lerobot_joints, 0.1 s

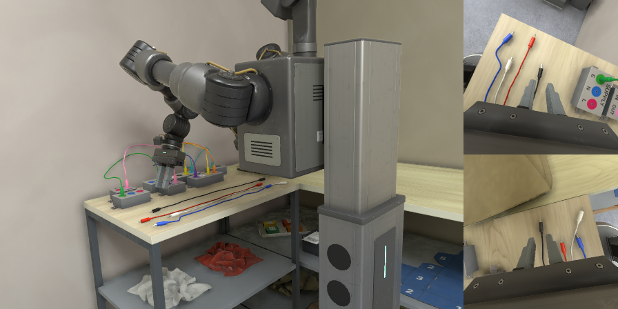R joints 114 7 -133 109 -71 12 91, 483 -235 83, 0 -42 -91, -100 -2 0, 22. L joints 110 4 -129 99 -76 19 98, 490 204 84, -9 42 -90, 98 22 0, 22. Torso joints 679. Base. Camera -517 761 380, 74 -64 -18, -66 -75 -5
{"right_j1.pos": 113.6, "right_j2.pos": 7.5, "right_j3.pos": -133.4, "right_j4.pos": 109.2, "right_j5.pos": -70.8, "right_j6.pos": 12.0, "right_j7.pos": 90.8, "right_grip.pos": 20, "left_j1.pos": 110.2, "left_j2.pos": 4.5, "left_j3.pos": -129.3, "left_j4.pos": 99.3, "left_j5.pos": -75.9, "left_j6.pos": 19.5, "left_j7.pos": 97.6, "left_grip.pos": 20, "t1.pos": 679.0, "forward.pos": 0.0, "left.pos": 0.0, "turn_left.pos": 0.0}

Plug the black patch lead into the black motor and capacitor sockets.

{"right_j1.pos": 109.4, "right_j2.pos": 4.6, "right_j3.pos": -135.1, "right_j4.pos": 106.7, "right_j5.pos": -71.7, "right_j6.pos": 9.5, "right_j7.pos": 92.1, "right_grip.pos": 20, "left_j1.pos": 106.3, "left_j2.pos": 1.7, "left_j3.pos": -131.2, "left_j4.pos": 96.3, "left_j5.pos": -76.5, "left_j6.pos": 17.7, "left_j7.pos": 97.9, "left_grip.pos": 20, "t1.pos": 679.4, "forward.pos": 0.0, "left.pos": 0.0, "turn_left.pos": 0.0}
